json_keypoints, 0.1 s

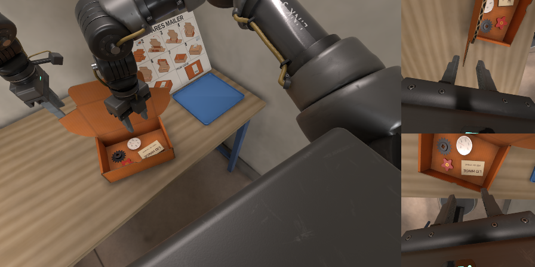R 521 -70 230, 3 4 -100, 41 -91 -2, 49. L 670 110 254, -1 -9 -100, -99 14 0, 35. Base. Camera 111 -39 688, 49 -30 -82, -53 -85 0
{"right": {"points": [517.9, -74.8, 349.8, 507.3, -38.7, 230.7, 535.6, -102.0, 229.1]}, "left": {"points": [671.4, 120.8, 373.9, 643.3, 114.2, 254.3, 697.5, 106.7, 254.4]}, "base": [0.0, 0.0, 0.000]}

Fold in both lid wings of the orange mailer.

{"right": {"points": [535.1, -98.8, 361.5, 520.9, -66.3, 242.3, 557.5, -120.4, 241.1]}, "left": {"points": [671.7, 121.7, 373.8, 643.6, 115.0, 254.1, 697.8, 107.6, 254.3]}, "base": [0.2, 0.0, 0.000]}
